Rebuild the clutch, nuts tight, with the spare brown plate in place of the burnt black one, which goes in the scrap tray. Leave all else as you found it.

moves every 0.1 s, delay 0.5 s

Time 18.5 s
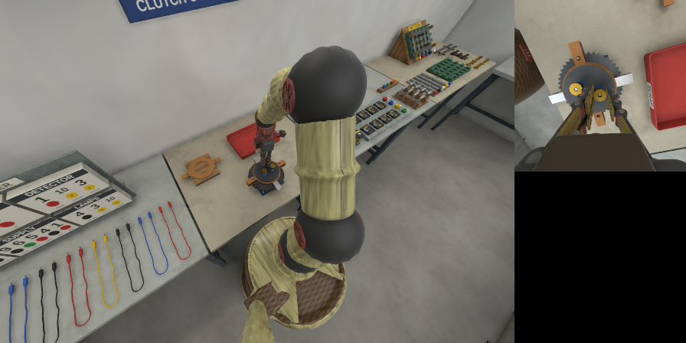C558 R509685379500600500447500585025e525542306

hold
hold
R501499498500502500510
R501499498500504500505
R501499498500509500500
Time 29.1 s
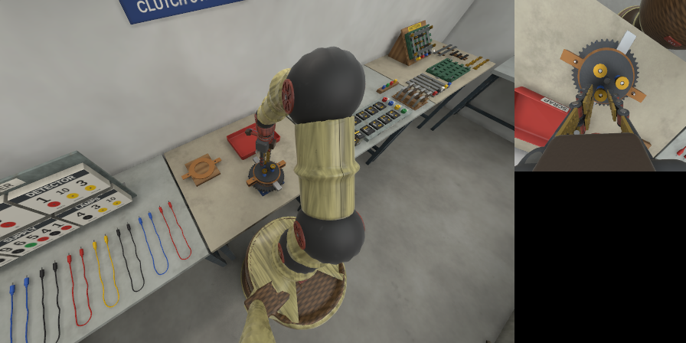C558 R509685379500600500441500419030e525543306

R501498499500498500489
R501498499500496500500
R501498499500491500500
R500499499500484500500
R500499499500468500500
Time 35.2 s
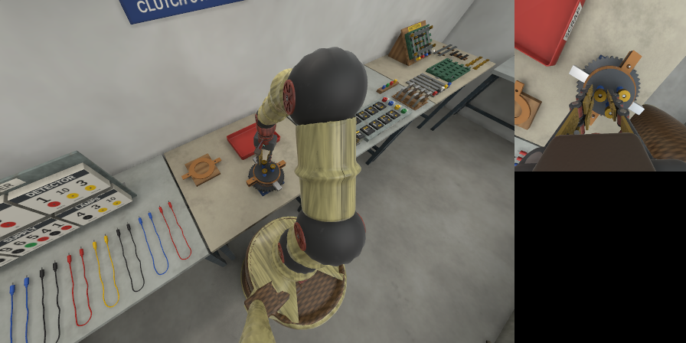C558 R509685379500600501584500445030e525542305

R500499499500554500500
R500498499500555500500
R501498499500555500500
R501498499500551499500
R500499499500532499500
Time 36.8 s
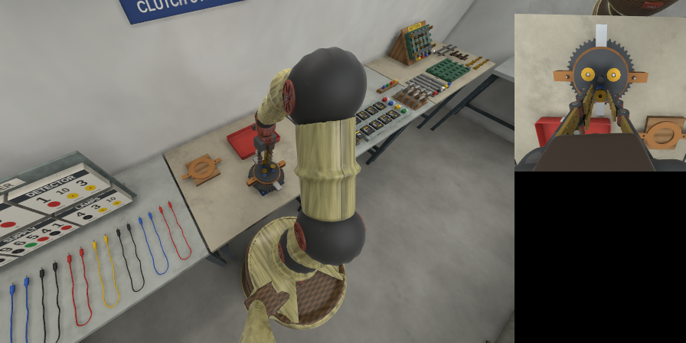C558 R509685379501600500421500439030e525543306

R501498499500447501500
R501498499500445500500
R501498500500445500500
R501498500500445500490
R501498500500445501500
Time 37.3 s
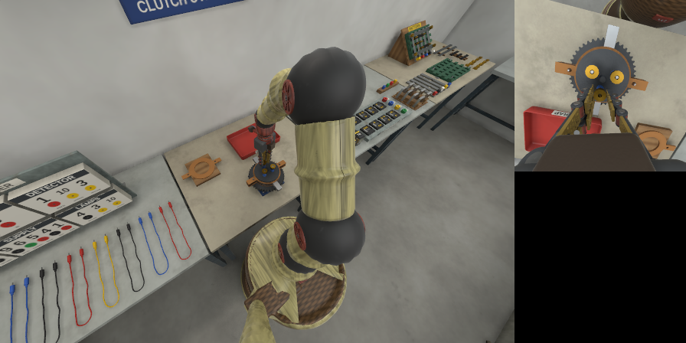C558 R509685379501600500448500415025e525542306

R501498500500445501500
R501498500500445500500
R501498500500445500500
R500497500500446500500
R500497500500446500500
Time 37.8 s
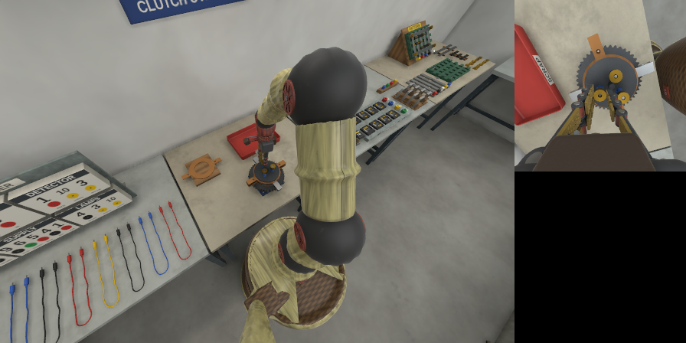C558 R509685379500600500535500406025e525542306

R500497500500445501500
R500497499500445501500
R500497499500445501500
R500497499500445501500
R500497499500445501500
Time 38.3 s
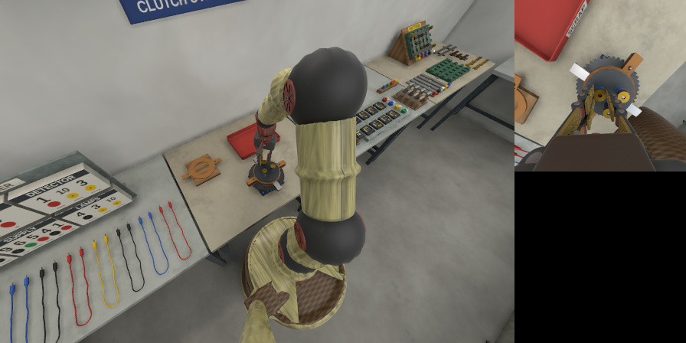C558 R509685379500600500599500490025e525542306

R500497499500445501500
R500496499500445501500
R500496499500446501500
R500496499500446500500
R501496499500445500500
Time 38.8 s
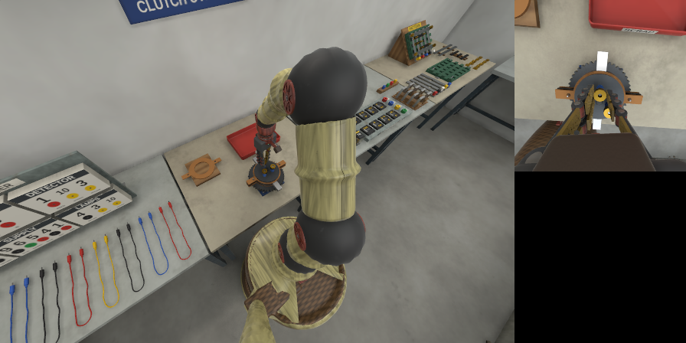C558 R509685379500600500569500573025e525542305

R501496499500445500500
R500498498500445500500
R500499499500445500500
R501499499500449500500
R501499499500468500500
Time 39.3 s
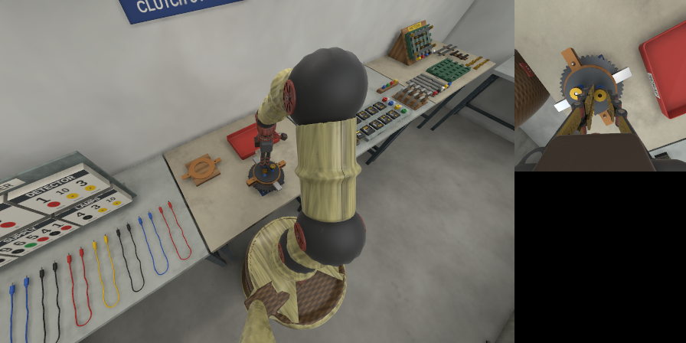C558 R509684379500600500466500594025e525542305

R501498499500488500500
hold
hold
R501493499
R502487500500501500500
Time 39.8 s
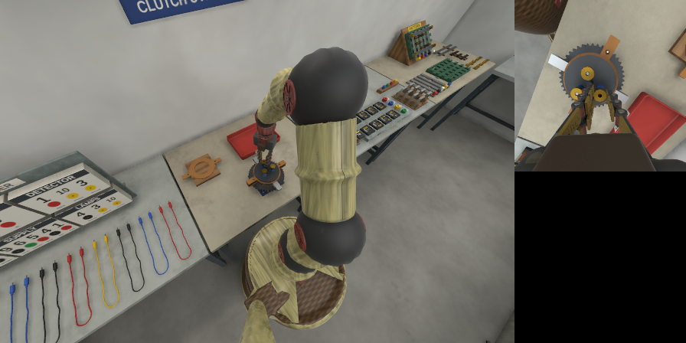C558 R509684379500600500403500526025e525542305

R509483504500508500500
R518485510500518500500
R528491519500529500500
R537496525500538499500
R543499529500544499500
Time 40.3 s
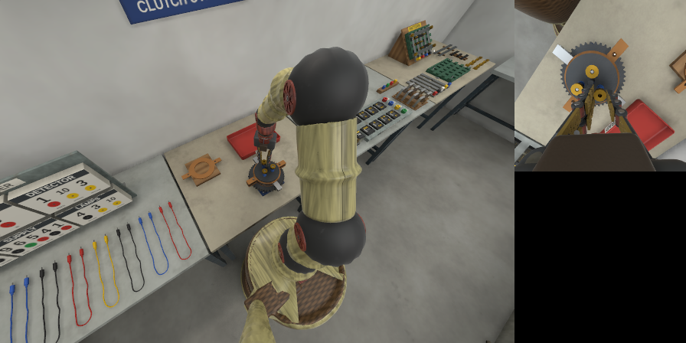C558 R509683379500600500402500522025e525541304

R545499529500546499500
R546499529500546499500
R545498529501546499500
R544498528501547499500
R543500528500547499500
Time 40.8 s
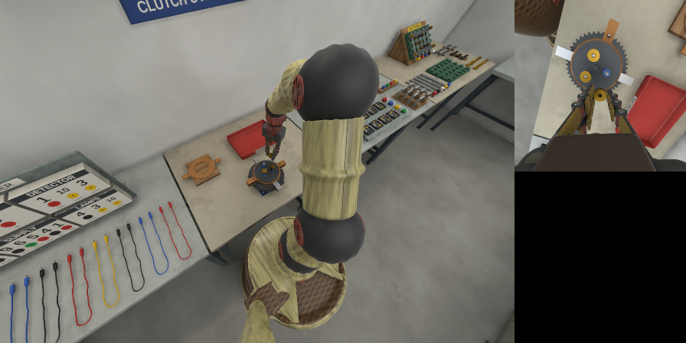C558 R520678387500600500419500558025e529542307

R538507524500547499500
R531516520500547498500
R519529512501547498500
R509540505501547499500
R503548500501546499500
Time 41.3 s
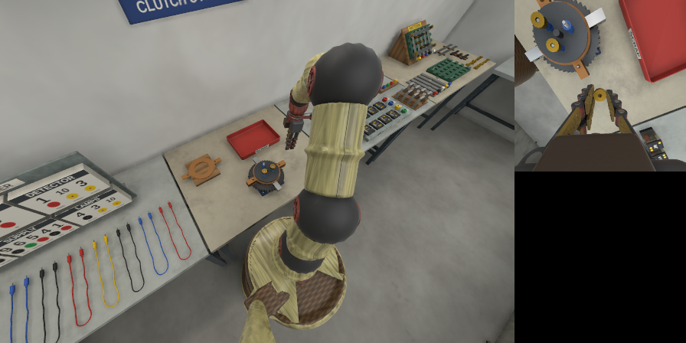C558 R546678404499600499500501600025e539548321

R500549499501544499500
R499545498501535499500
R498537497501525500500
R498527497501514500500
R499518498
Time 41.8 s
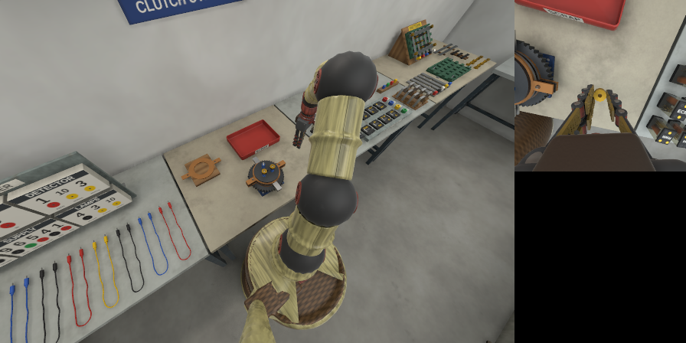C558 R557690412499600499571501571025e543556331

R499512498500500500500
R500507499
R500503499
R500501499
hold
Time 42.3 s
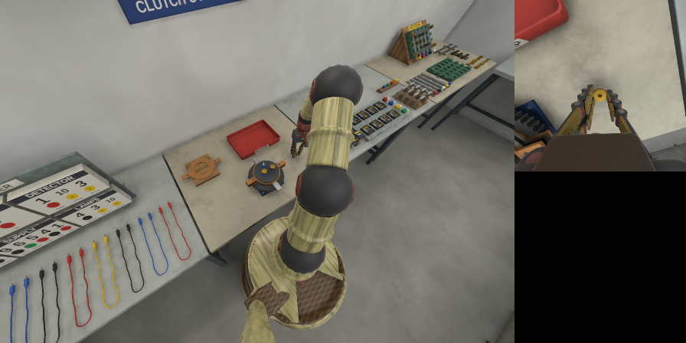C558 R558713412500600500598500521025e545566341

hold
R499501498500500500510
R499501498500500500508
hold
hold
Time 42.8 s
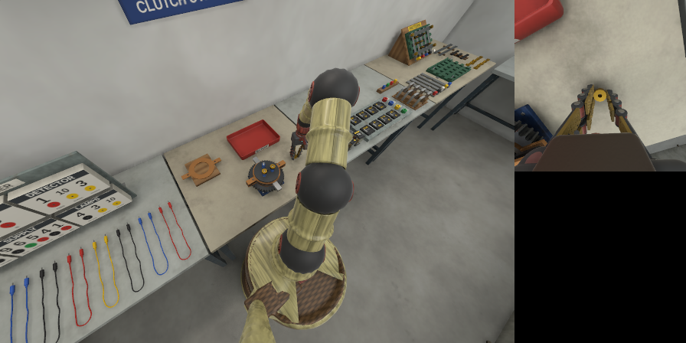C558 R558717412500600500598500521025e546569344

hold
hold
hold
R500498499
hold
hold
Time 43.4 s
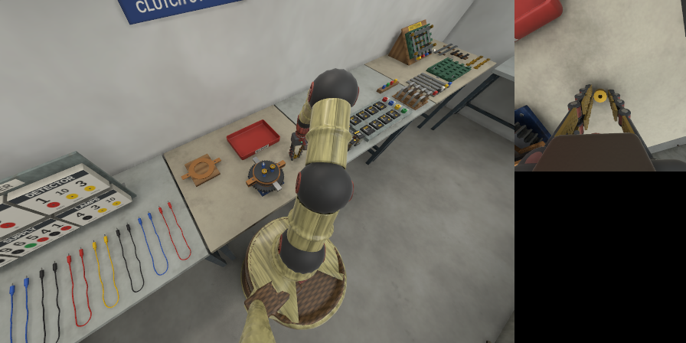C558 R557718412500600500598500521033e546569343

hold
hold
hold
R499497498
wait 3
R500492499
R500484499500501500500
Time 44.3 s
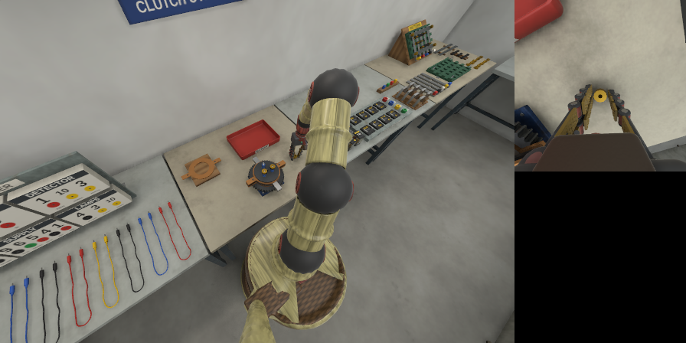C558 R557717412500600500598500521033e545569343

R500472499500508500500
R500463498500517500500
R500453499500528500500
R499448498500537500500
R495447495500544500500
R490452490500547500500
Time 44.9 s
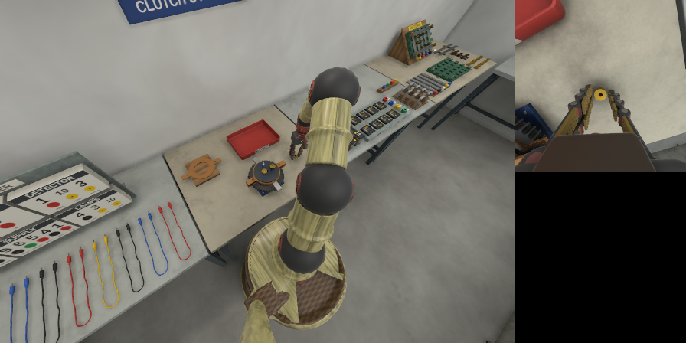C558 R557714412500600500598500521033e545567342

R482462483499548500500
R475472476499547500500
R467484468499546500500
R463491464500545500500
R461496461500544500500
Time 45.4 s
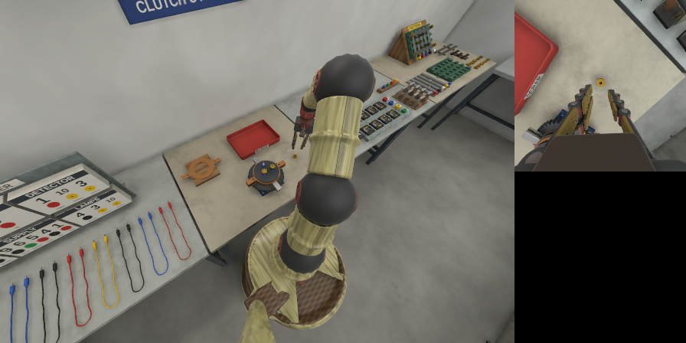C558 R556688410500600501591501458033e542552327

R461497461499543500500
R461499461499543501500
R461499462500542501500
R461499462500542501500
R461498463499541501500
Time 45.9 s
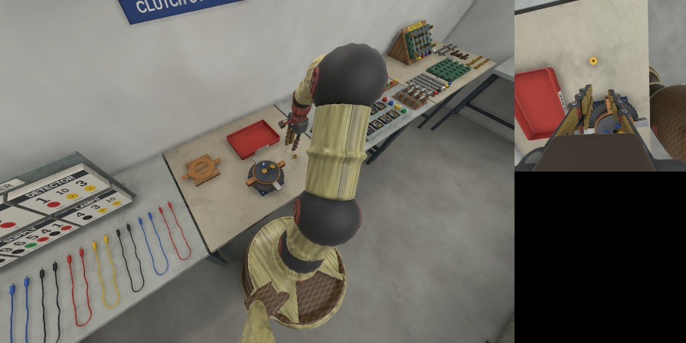C558 R543678398501600501536501407033e536545314

R465500466499538501500
R471504472500532500500
R482511482500520501500
R492516492499509501500
R499516499
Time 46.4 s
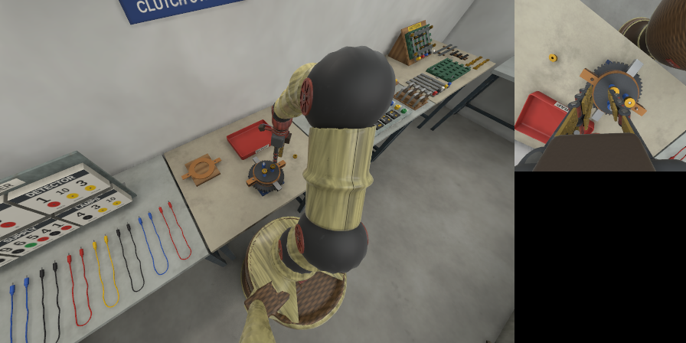C558 R520678376501600501452501412033e529539297

R501512500
R501506499
hold
hold
hold
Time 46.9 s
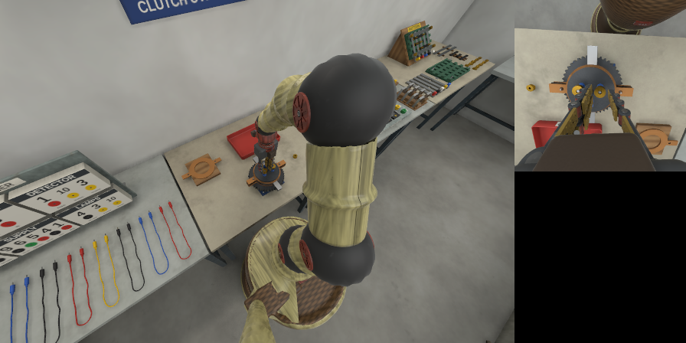C558 R509682367501600500422501437033e527539295

hold
hold
R501499500
R501499500
R501499500
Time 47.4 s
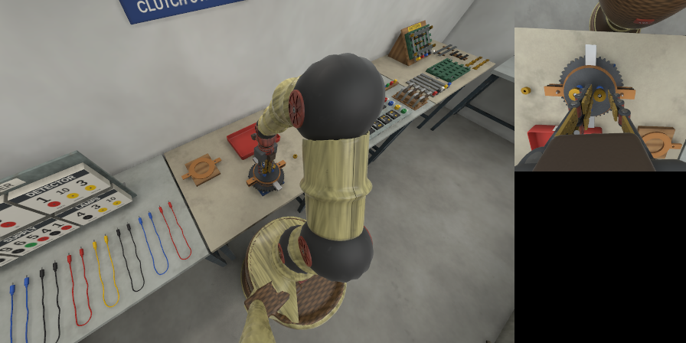C558 R509686366501600500422500437033e526540297

hold
hold
R501499499500500500482
hold
hold
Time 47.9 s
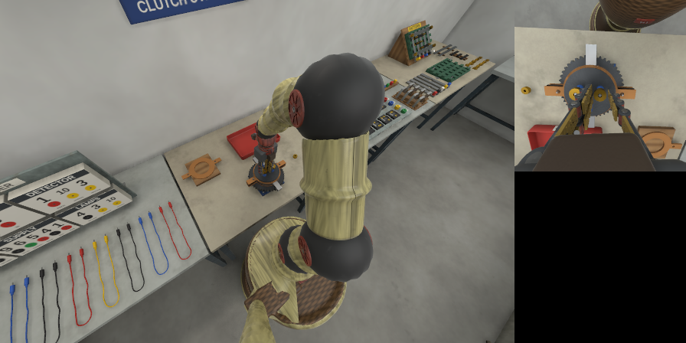C558 R509686366501600500422500437033e526540297

hold
hold
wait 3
R501498500500496500500
R501498500500477500500
R501498500500456500500
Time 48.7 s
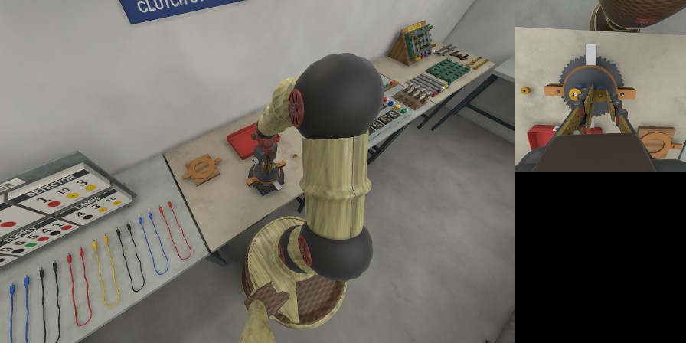C558 R509686366501600500422500437025e526540298

R501498500500445501500
R501498500500443501500
R501498500500443501500
R501498500500443501500
R501498501500443501500
